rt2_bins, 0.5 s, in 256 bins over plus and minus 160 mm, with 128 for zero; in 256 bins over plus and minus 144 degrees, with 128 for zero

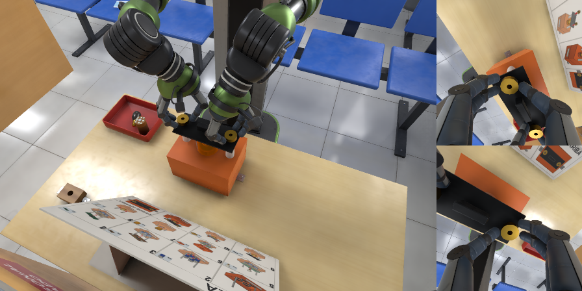R 501 -29 191, 3 -4 -100, 47 -88 5, 31, tips 0 -24 145, 12 23 146, -12 24 146. L 518 96 192, -5 3 -100, 77 -64 -6, 30, tips 0 24 145, 12 -24 146, -12 -23 146. Base. Camera 888 181 693, -54 -17 -82, -28 96 -2

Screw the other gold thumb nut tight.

0 128 128 128 128 128 131 188 128 128 128 128 128 128 128 128 128 128 128 128 128 127 131 187 128 129 128 128 128 128 128 127 129 128 128 128
